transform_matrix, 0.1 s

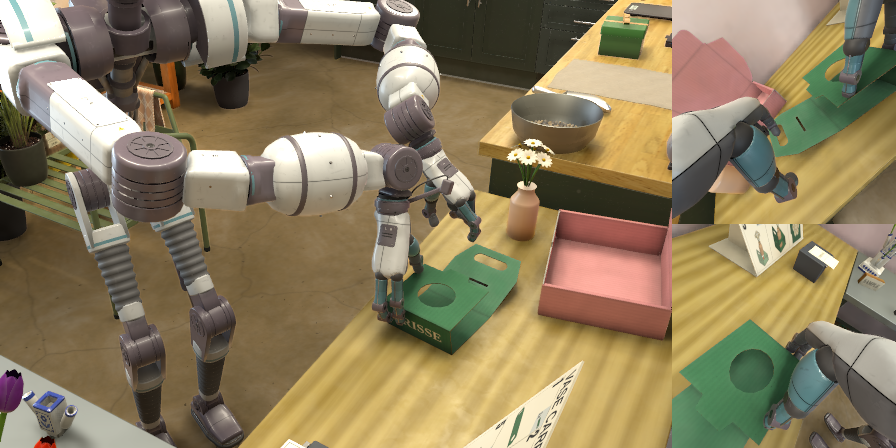R 687 268 74, -4 33 -94, 47 -83 -31, 105, tips 21 -5 153, 31 120 155, 6 121 154. L 592 470 96, -2 13 -99, -98 -21 0, 48, tips 21 -14 149, 20 -112 148, 9 -55 92. Base. Camera 1530 -465 918, -70 48 -53, 57 82 -2
right matrix: 0.884 0.466 -0.040 0.687 0.452 -0.827 0.335 0.268 0.123 -0.314 -0.942 0.074; gripper: 0.105; thumb: 0.021 -0.005 0.153; index: 0.031 0.120 0.155; middle: 0.006 0.121 0.154
left matrix: 0.207 -0.978 -0.025 0.592 -0.969 -0.209 0.133 0.470 -0.136 -0.004 -0.991 0.096; gripper: 0.048; thumb: 0.021 -0.014 0.149; index: 0.020 -0.112 0.148; middle: 0.009 -0.055 0.092
base: 0.000 0.000 0.000

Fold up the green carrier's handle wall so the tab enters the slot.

right matrix: 0.884 0.466 -0.039 0.688 0.451 -0.827 0.334 0.268 0.124 -0.313 -0.942 0.074; index: 0.030 0.120 0.155; middle: 0.006 0.121 0.155
left matrix: 0.216 -0.976 0.003 0.574 -0.976 -0.216 -0.001 0.491 0.002 -0.003 -1.000 0.103; gripper: 0.046; thumb: 0.024 -0.012 0.153; index: 0.021 -0.103 0.154; middle: 0.009 -0.054 0.093
